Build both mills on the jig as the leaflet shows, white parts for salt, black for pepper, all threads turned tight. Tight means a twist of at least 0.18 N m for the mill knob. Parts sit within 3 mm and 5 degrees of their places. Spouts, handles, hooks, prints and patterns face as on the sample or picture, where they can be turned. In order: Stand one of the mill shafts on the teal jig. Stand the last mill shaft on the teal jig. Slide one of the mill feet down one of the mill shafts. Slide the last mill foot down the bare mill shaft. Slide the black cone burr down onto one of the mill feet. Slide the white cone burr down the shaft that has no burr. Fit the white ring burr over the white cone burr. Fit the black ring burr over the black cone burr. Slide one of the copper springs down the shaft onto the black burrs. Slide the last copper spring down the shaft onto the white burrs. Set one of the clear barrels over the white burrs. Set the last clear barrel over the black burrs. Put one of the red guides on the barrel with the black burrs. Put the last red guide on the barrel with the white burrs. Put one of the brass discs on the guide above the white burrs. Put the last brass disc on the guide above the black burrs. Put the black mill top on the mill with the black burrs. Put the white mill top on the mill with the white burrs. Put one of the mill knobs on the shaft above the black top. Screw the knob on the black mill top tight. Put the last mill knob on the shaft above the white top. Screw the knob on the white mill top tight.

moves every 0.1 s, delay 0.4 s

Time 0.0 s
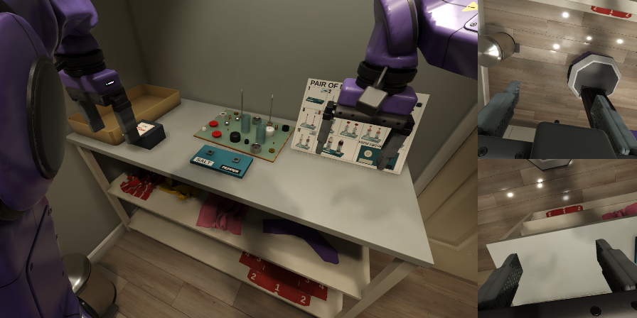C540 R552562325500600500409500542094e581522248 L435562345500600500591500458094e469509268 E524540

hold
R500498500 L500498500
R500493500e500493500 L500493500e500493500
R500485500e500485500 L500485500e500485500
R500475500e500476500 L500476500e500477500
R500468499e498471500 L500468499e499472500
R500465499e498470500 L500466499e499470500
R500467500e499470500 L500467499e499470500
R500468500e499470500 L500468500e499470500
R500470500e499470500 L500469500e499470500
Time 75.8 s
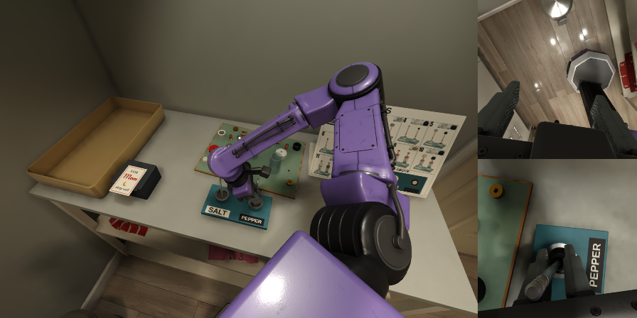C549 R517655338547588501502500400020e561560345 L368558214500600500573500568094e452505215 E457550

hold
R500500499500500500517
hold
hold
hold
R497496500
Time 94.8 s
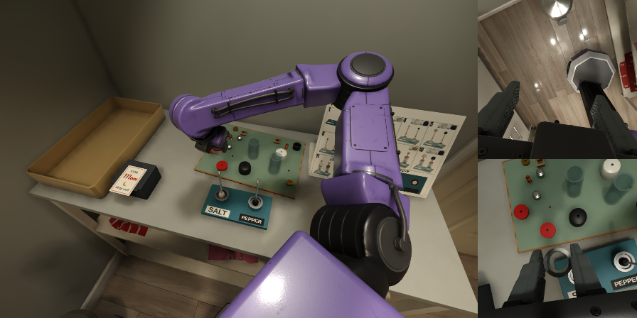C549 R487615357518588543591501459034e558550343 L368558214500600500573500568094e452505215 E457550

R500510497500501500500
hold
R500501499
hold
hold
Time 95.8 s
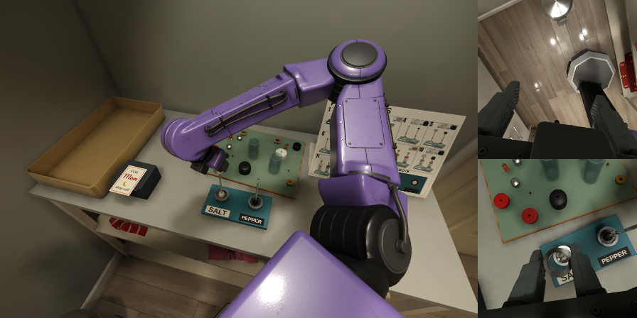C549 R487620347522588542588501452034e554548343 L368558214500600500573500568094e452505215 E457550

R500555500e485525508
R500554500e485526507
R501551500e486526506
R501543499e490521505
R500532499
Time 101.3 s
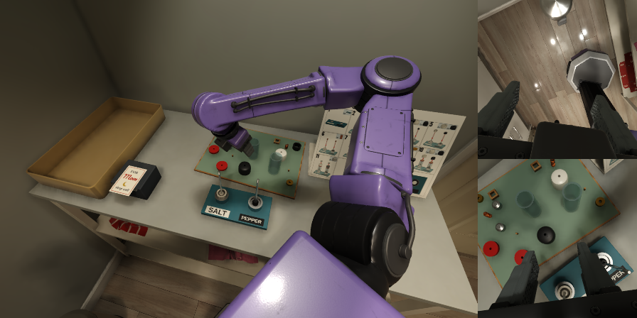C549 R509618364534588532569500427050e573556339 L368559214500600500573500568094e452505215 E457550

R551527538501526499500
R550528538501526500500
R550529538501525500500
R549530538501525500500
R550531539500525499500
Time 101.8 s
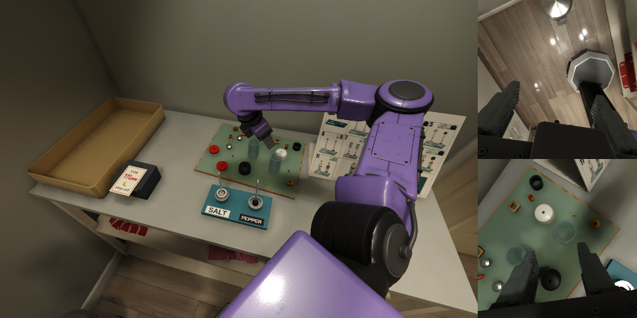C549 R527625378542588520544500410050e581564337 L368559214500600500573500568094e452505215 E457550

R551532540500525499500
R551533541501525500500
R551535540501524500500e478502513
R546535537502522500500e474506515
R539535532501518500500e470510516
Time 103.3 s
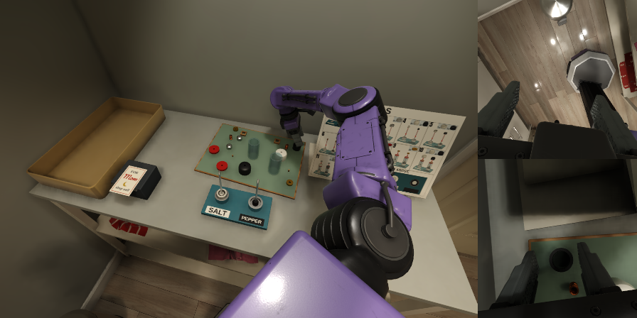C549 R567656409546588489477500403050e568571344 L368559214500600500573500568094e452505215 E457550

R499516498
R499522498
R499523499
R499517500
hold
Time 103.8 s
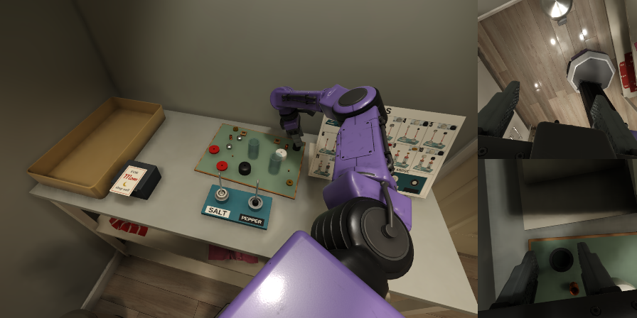C549 R567658409546588489477500403050e567572344 L368559214500600500573500568094e452505215 E457550

R500504500
R500501499500500500477
hold
hold
hold
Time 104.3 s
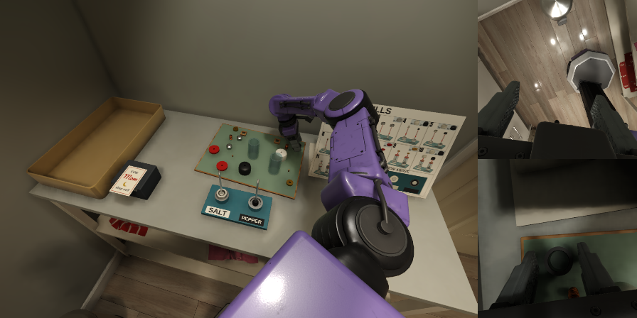C549 R567664408546588489477500403050e565574345 L368559214500600500573500568094e452505215 E457550

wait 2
R500491500500500500490
R499481499
R497470496500501500500
R493465490500502500500
R486461480500503500500e527486488
R479460469500504500500e531489486
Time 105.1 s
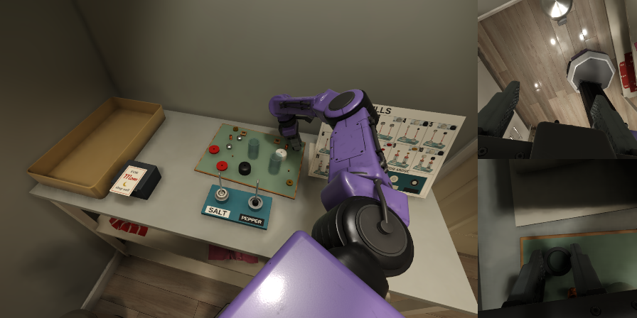C549 R567664408546588489477500403034e565574345 L368559214500600500573500568094e452505215 E457550

R472460460500504500500e533494484
R468461453499505500500
R466462449499506500500
R464464447499506499500
R463466446499506499500
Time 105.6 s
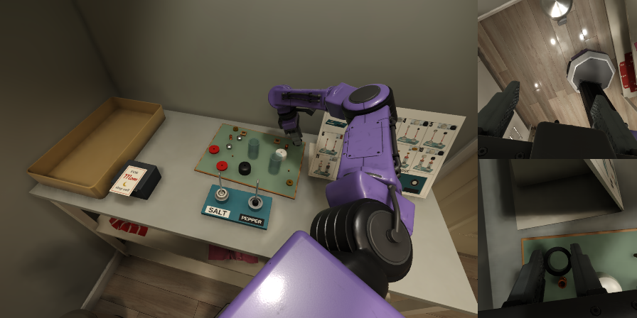C549 R562650402545588488474500403034e576568340 L368559214500600500573500568094e452505215 E457550

R462467445499506499500
R462469444499507500500
R462469444499507500500
R462471443499507500500
R462471443499506500500e495484501
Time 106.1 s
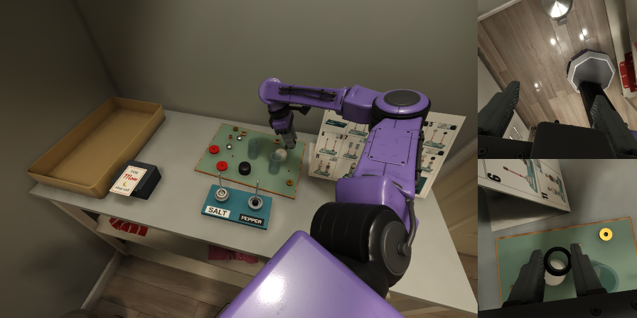C549 R549636383544588485467501405034e584568335 L368559214500600500573500568094e452505215 E457550

R462472443499506500500e491481503
R461473443499506500500e487476504
R461475443499506500500e483472505
R463479444499506500500e479470505
R467486450499505500500e480474505
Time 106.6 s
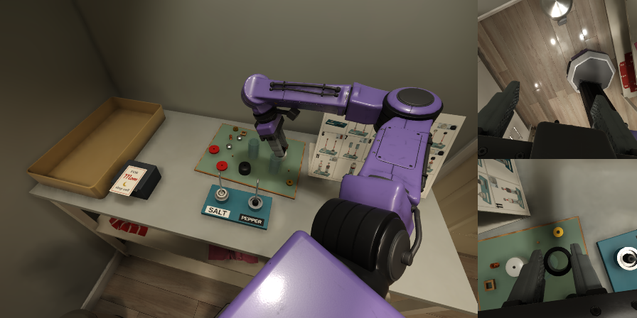C549 R536626365543589482460501408034e585565334 L368559214500600500573500568094e452505215 E457550

R473494459499504500500e481481505
R482504472
R489511483
R495512492
hold
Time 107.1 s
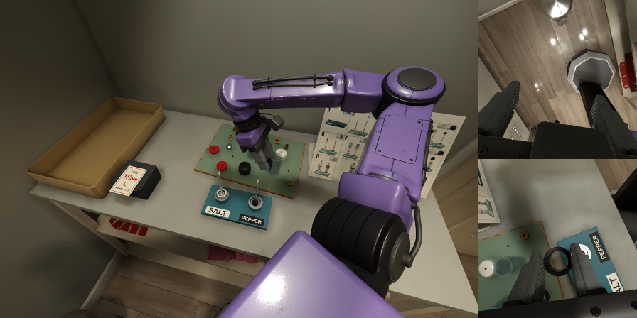C549 R521617343542588479454501411034e578554336 L368559214500600500573500568094e452505215 E457550

hold
hold
hold
R500509500
R500519500
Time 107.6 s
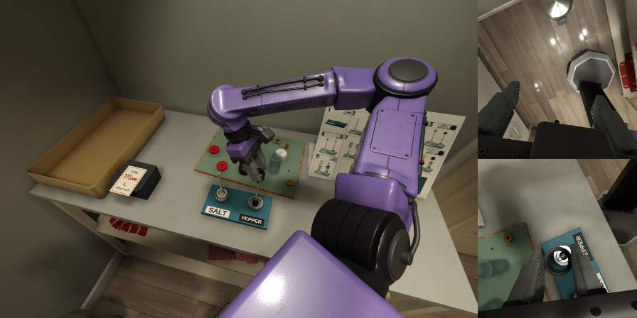C549 R517620337541588478453500412034e575554337 L368559214500600500573500568094e452505215 E457550

R500534500
R500544500
R500552500e490518509
R500555500500500500500e489519510
R501554500
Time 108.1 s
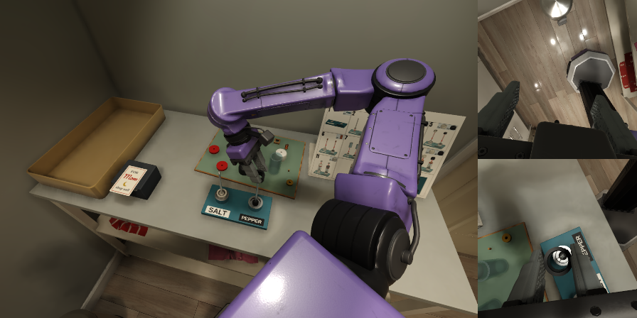C549 R517623337542588478453500412034e575555338 L368559214500600500573500568094e452505215 E457550

R500551500
R501542500
R500532500
R500519500
R500510500
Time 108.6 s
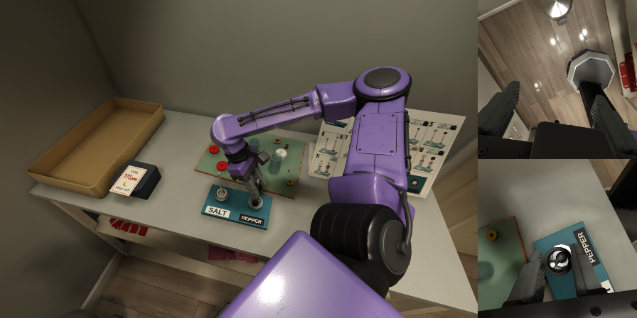C549 R517640337542588477452500412034e571560341 L368559214500600500573500568094e452505215 E457550

hold
R500501500
hold
hold
hold
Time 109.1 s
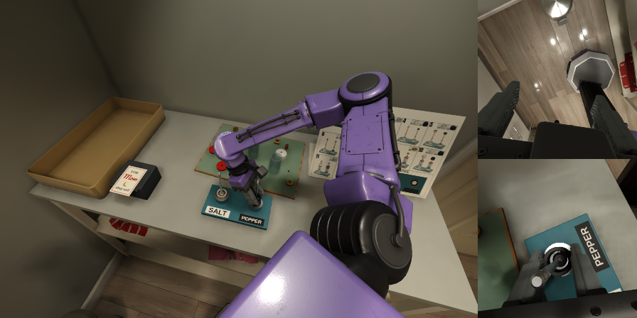C549 R517652337542588478453500412034e567563343 L368559214500600500573500568094e452505215 E457550

R500500499
R500501499
R500503500
R500504500
R500506500
R499506500
R500507500
R500507500
R500507500
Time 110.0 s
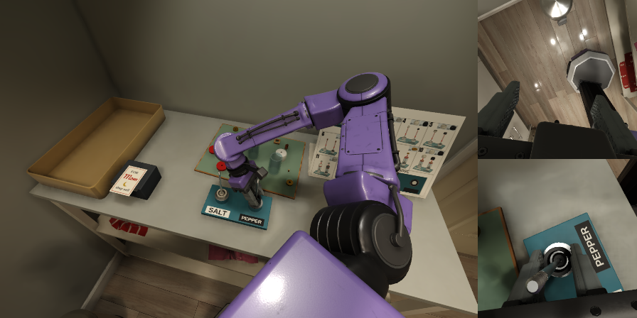C549 R517653337542588478452500412034e567564344 L368559214500600500573500568094e452505215 E457550

R500507500
R500506500
R500506499
R500506500
R500506500
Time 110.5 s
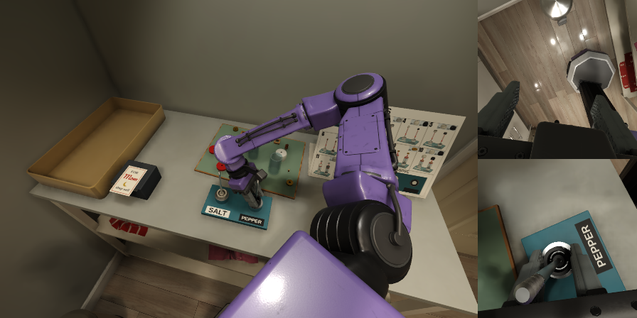C549 R517656337542588478452500412034e566564344 L368559214500600500573500568094e452505215 E457550

hold
R500500500
hold
hold
hold
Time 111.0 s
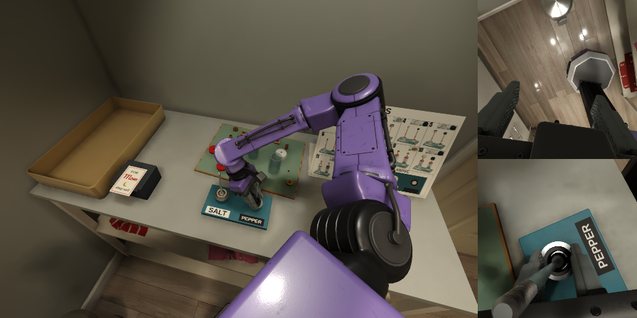C549 R517658337542588478453500412034e564565345 L368559214500600500573500568094e452505216 E457550

hold
hold
R500500500500500500516
hold
hold
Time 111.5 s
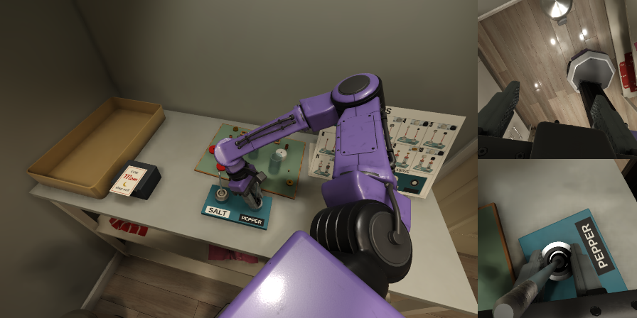C549 R517658337542588477452500412034e565564344 L368559214500600500573500568094e452505215 E457550

hold
R498497501
R492490504
R484479508
R474467514
R466457518
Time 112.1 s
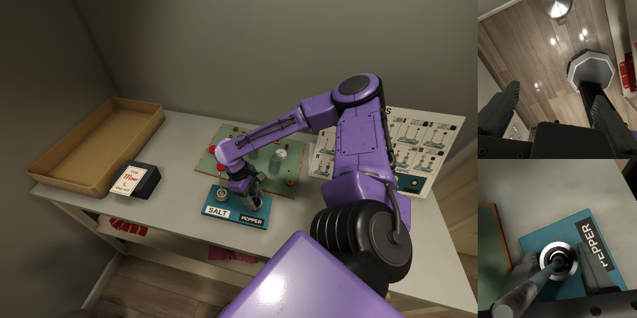C549 R517658337542588478452500412050e565565344 L368559214500600500573500568094e452505215 E457550

R459449521e471475501
R456445523e467474500
R454443524e465474498
R455443524e462473496
R457445523499499500500e462474494
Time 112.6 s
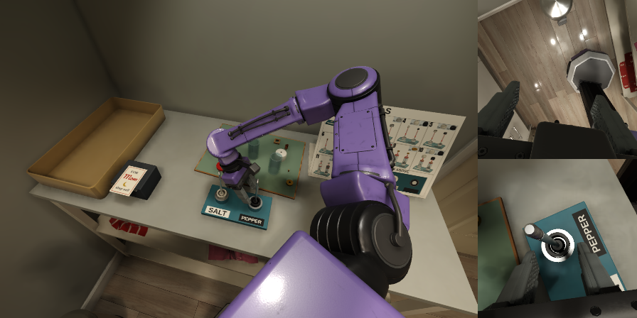C549 R511650340542588478452500412050e560560345 L368559214500600500573500568094e452505215 E457550

R461451524499497500500e462479494
R470464528499492499500e465487495
R480478535499486498500e468497498
R491494544499481497500e473507501
R499505550499478496472e476516504
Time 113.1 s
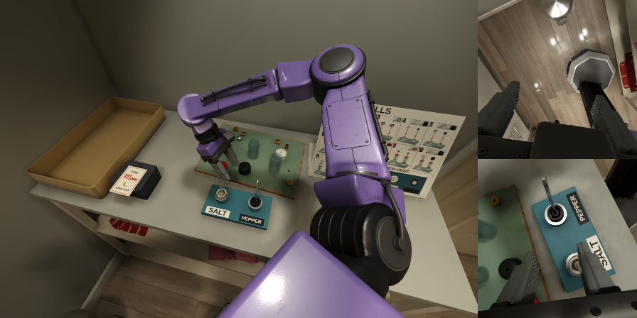C549 R494629349542588477452500412050e547550344 L368559214500600500573500568094e452505215 E457550

R505514552499476496500
R507519551500475495500
R508523549500474495500
R508525546501473495500
R508528544501473495500
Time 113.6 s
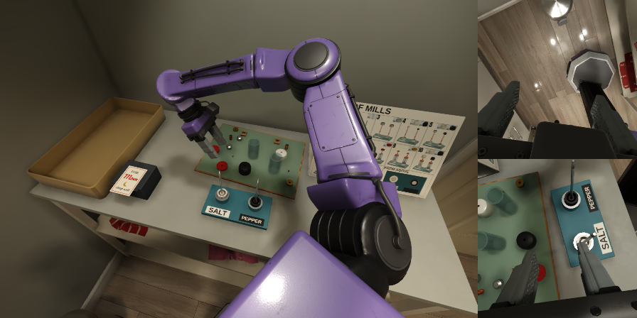C549 R486621365548586485471499404036e534550344 L368559214500600500573500568094e452505215 E457550

R507530542501473496500
R506531541501474496500e497530505
R506531541501474496500
R506530543502474495500
R505529545503473496500
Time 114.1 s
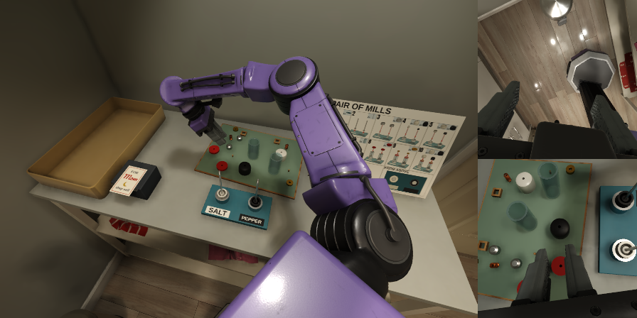C549 R489629383556583502504499400022e529560346 L368559214500600500573500568094e452505215 E457550

R505526547503473496500
R505523549503473496500
R506521552503473496500
R505520553503474496500
R504521550503476497500
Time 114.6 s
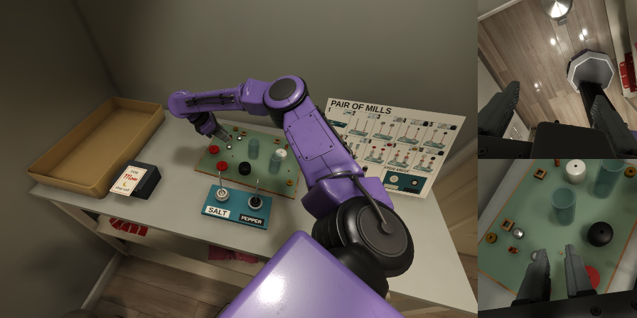C549 R491639397557580519533499406022e528568347 L368559214500600500573500568094e452505215 E457550

R503522543503480498500e498519498
R502524531503485499500e498519498
R502523519502490499500e497517498
Re500511498
R501509504501497500500
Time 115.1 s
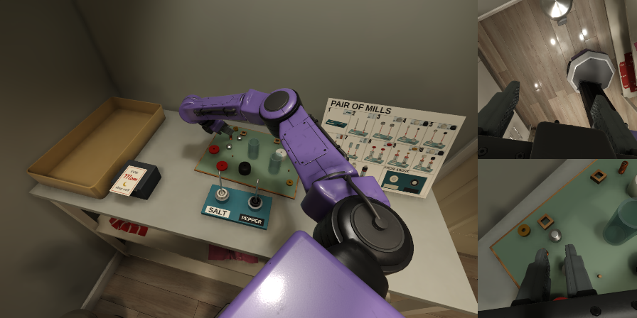C549 R492647416551576539562499422022e527575347 L368559214500600500573500568094e452505215 E457550

hold
hold
hold
R500508500
R500515500
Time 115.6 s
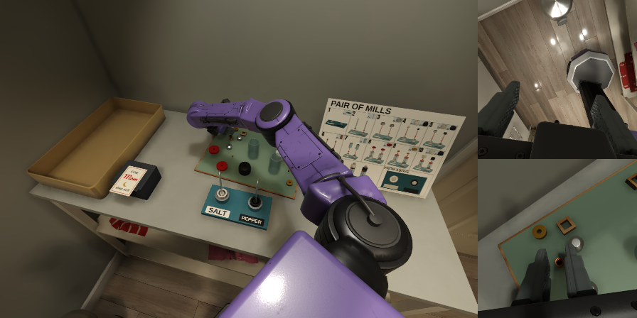C549 R493655424547575548572499431022e525581346 L368559214500600500573500568094e452505215 E457550

R500522500
R500524500
R500522500
R500519499
R500512500
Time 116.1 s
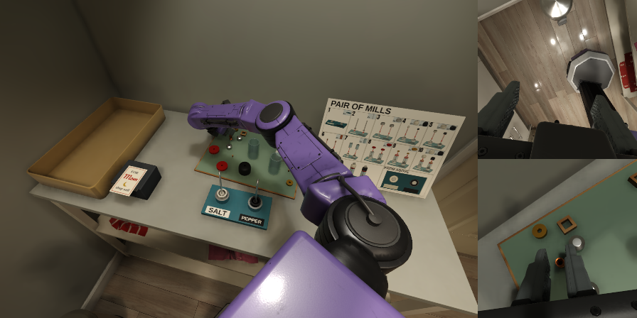C549 R493657424546575548572500431022e525582346 L368559214500600500573500568094e452505215 E457550

hold
R500502500
R500501500500500500486
hold
hold
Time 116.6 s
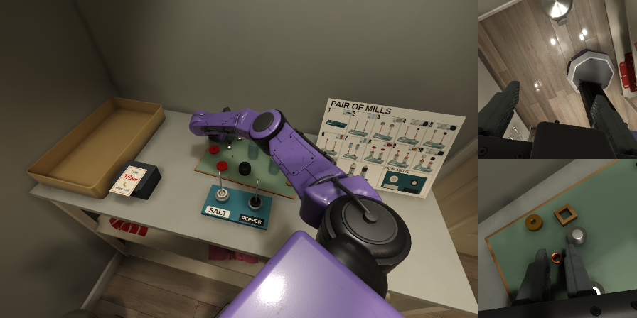C549 R493665424546575548572500431022e521587344 L368559214500600500573500568094e452505215 E457550

hold
hold
R500500500500500500490
hold
hold
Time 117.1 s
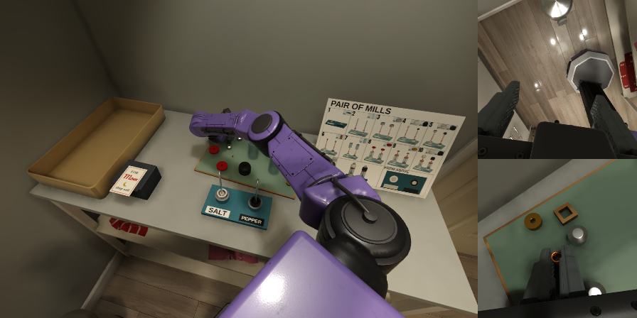C549 R493665424546574548572500431012e521588344 L368559214500600500573500568094e452505215 E457550

R500490500
R501480499
R502470493500502500500
R505465484500503500500e526473510
R509465470500506500500e533470510
R513466456500508500500e540469509
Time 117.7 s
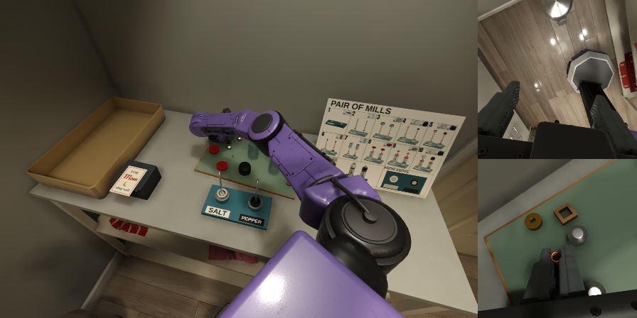C549 R493663424546574548572500431012e522586344 L368559214500600500573500568094e452505215 E457550

R516469445500509500500e540470506
R518470437500511499500e538470503
R518469434500512499500e533473501
R518467434499512499500
R518463436499513499500
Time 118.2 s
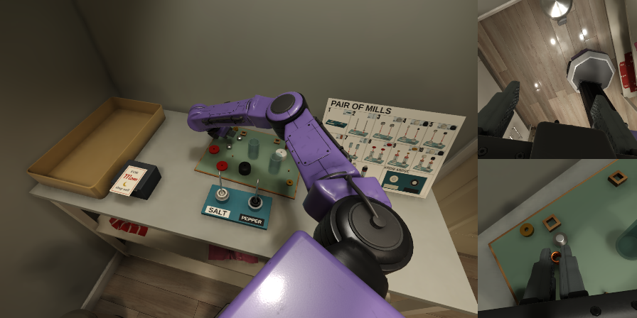C549 R496651413549575546568501427012e535575348 L368559214500600500573500568094e452505215 E457550

R518460438499513499500
R517456440499513499500
R517455441499513499500e518468492
R517456440499513499500
R518459438499513499500
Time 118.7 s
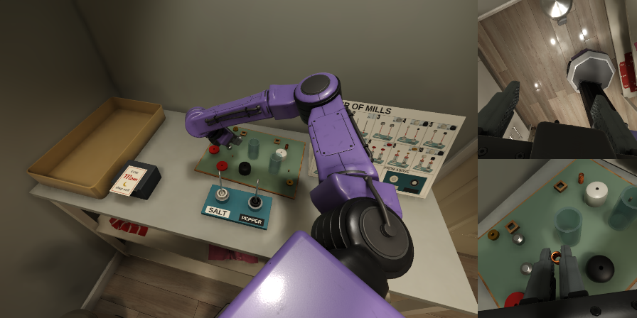C549 R503638389555575538556501417012e547564348 L368559214500600500573500568094e452505215 E457550

R518464436500513499500
R519470434500513499500
R519476432500512499500e507467484
R519483433499511499500e506472485
R517492441499509499500e503480489
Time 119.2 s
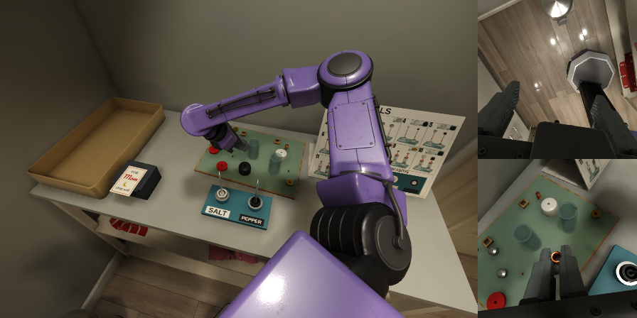C549 R508624368559575530544501410012e553554345 L368559214500600500573500568094e452505215 E457550

R514501452499508499500e500488494
R509510468
R505516481
R502514491
R500509497
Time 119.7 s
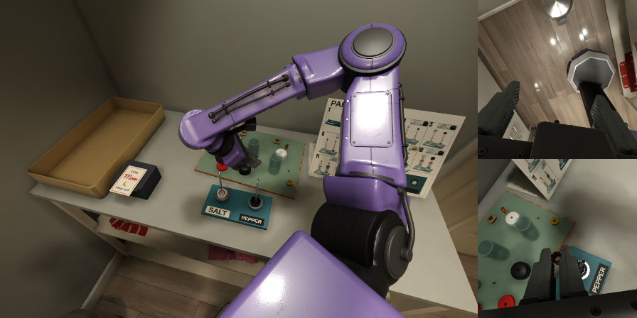C549 R515616344563575522532501405012e556541339 L368559214500600500573500568094e452505215 E457550

hold
hold
hold
hold
R500501500
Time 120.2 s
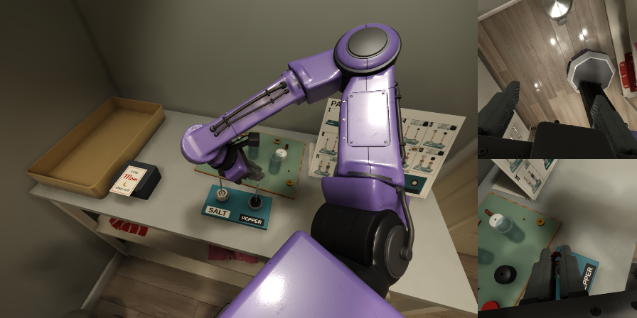C549 R516620338564574519528500404012e555541340 L368559214500600500573500568094e452505215 E457550

R500503500
R500505500
R500506500
R500507500
R500507500
R500507500
R500507500
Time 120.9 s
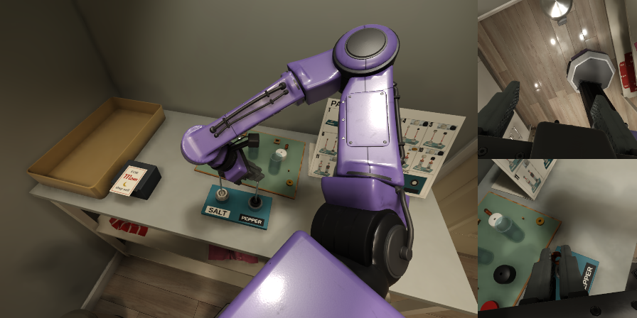C549 R516621338564574519528500404012e554542340 L368559214500600500573500568094e452505215 E457550

R500507500
R500507500
R500507500
R500507500
R500508500
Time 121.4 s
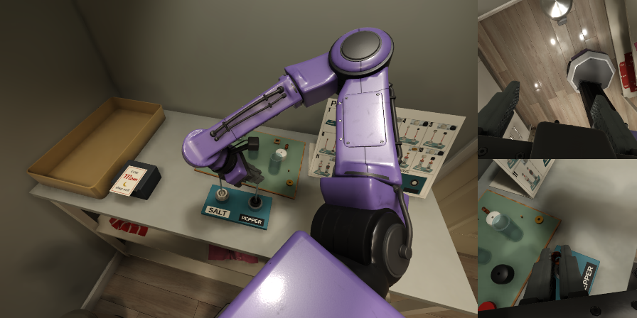C549 R516624338564574519528500404012e554543341 L368559214500600500573500568094e452505215 E457550

R500508500
R500507500
R500507500
R500507500
hold
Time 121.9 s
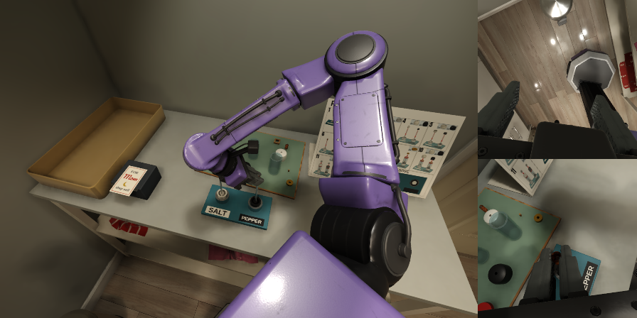C549 R516627338564574519528500404012e553545342 L368559214500600500573500568094e452505215 E457550

hold
hold
hold
R500512499e500510505
R500525499
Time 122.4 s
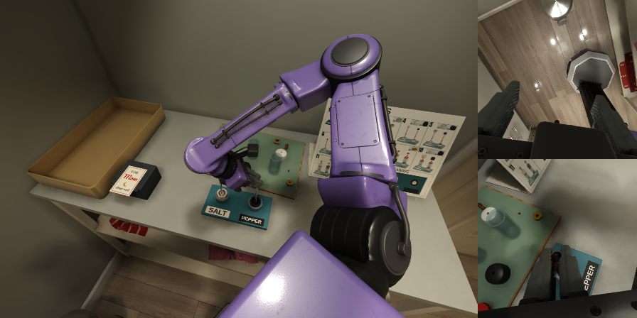C549 R516629338564574519528500404012e552546342 L368559214500600500573500568094e452505215 E457550

R500542500
R500552500
R500554500e486534511
R500550500
R500539499
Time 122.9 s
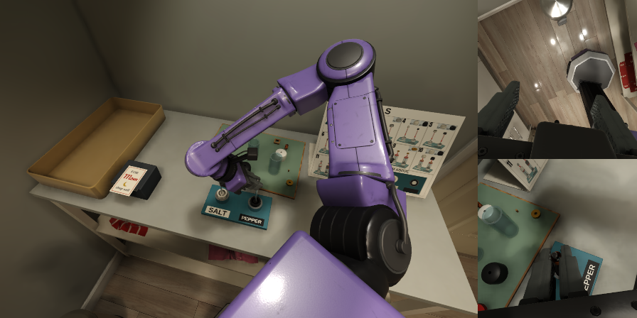C549 R516633338564574519528500404012e551548344 L368559214500600500573500568094e452505216 E457550

R500527499
R500516499
hold
R500503500
hold
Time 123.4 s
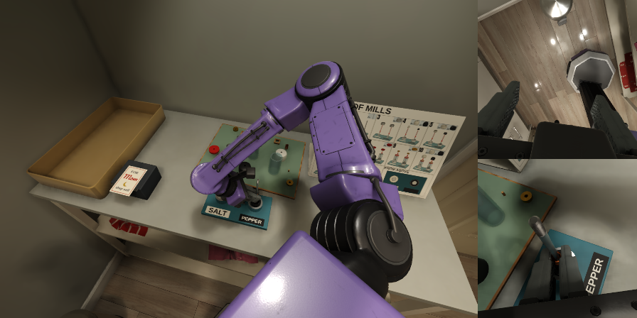C549 R516653338565574519528500404012e544561347 L368559214500600500573500568094e452505215 E457550

hold
hold
R500500500
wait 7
R500500500500500500516
hold
hold
hold
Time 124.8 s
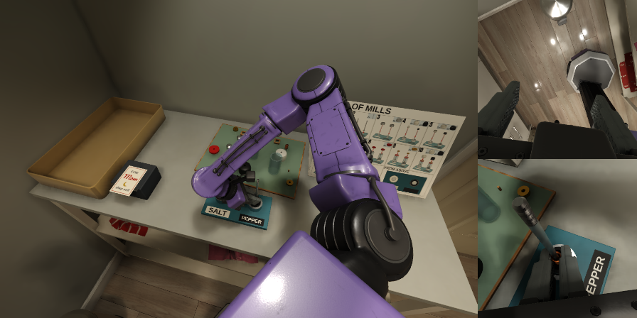C549 R516654338564574519528500404012e544562348 L368559214500600500573500568094e452505215 E457550

R500498500
R500489500
R500477500
R500460500e514476494
R500446500e518468491
R500435499e522462487
